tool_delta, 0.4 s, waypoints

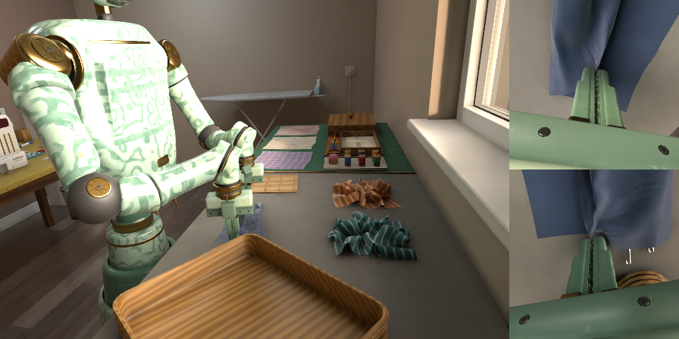R -87 431 733, 1 100 -1, 100 -1 -2, 2. L -56 427 931, 0 100 1, -100 0 8, 2. Base. Camera 454, -3 33 95, 100 8 0

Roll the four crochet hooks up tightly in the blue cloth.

R500505488499501500503 L498496489499500499502 B500500500
